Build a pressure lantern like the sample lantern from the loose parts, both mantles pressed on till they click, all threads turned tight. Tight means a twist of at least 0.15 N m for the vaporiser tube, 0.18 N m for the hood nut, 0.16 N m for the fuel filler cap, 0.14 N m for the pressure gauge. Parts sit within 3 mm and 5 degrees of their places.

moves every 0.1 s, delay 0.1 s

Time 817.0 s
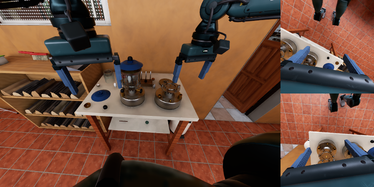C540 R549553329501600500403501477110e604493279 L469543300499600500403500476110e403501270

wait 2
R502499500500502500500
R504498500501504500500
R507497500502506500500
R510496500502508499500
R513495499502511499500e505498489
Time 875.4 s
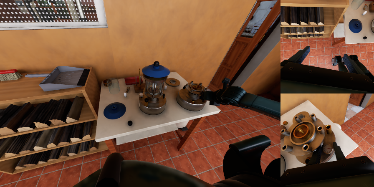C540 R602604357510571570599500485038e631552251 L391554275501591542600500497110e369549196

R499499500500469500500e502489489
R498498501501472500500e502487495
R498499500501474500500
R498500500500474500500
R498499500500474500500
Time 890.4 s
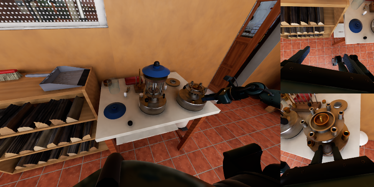C540 R600603357462571560585500553028e632546251 L391554275501591542600500497110e369548196

R504500500500525500500e501495494
R503501500500524501500
R503501500500523501500
R503501499500525500500
R503501499499529500500
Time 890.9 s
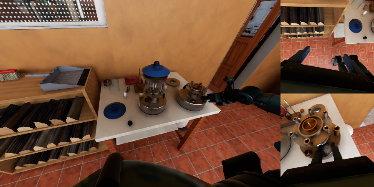C540 R601603357492571570599500511028e632545251 L391554275501591542600500497110e369548196

R503501499500529501500
R502501499500518501500
hold
hold
R500501499500500501510
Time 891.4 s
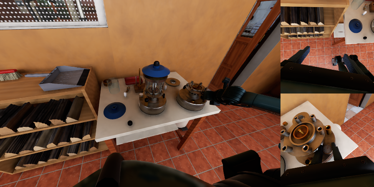C540 R602603357515570570598500479028e631545256 L391554275501591542600500497110e369548196

hold
hold
hold
R500499500500500500500
R500500501499491500500
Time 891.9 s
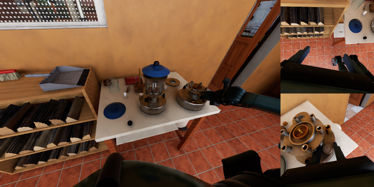C540 R602603357515570570598501479038e631545256 L391554275501591542600500497110e369548196

R498501501499477500500
R498500500500471500500
R499499500501473500500e502492490
R499499500501476500500
R498499500501478500500e500490501 Le500498499
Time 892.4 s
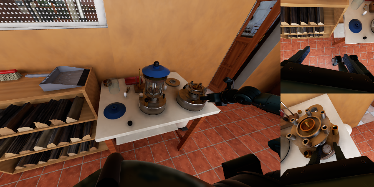C540 R601604357483571569597501523038e632543250 L391554275501590543600500497110e369548196

R498500500500478499500
R498500500500477499500
R498499499500476500500
R498500498500474500500
R496500498500468500500
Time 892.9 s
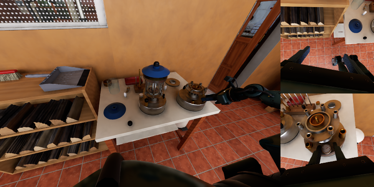C540 R601604356457571556579501561038e631543254 L391554275501590543600500497110e369548195

R496500498500462500500
R497499498501460501500
R497499498501461501500
R497500497501461500500
R498500498500467500500
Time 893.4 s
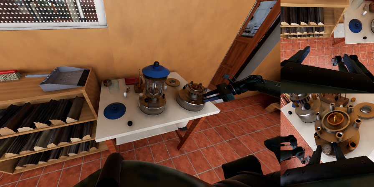C540 R600604355430570514520500598038e625544276 L391554275501590543600500497110e369548195

R499500499500481500500
R500501499
hold
hold
R500500500500501500479
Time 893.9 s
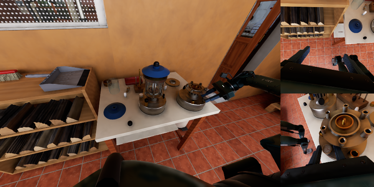C540 R600604355429570502504500600038e622545283 L391554275501590543600500497110e369548195

hold
R501500500500500500500
hold
R501500502500506499500
R501500503500521499500
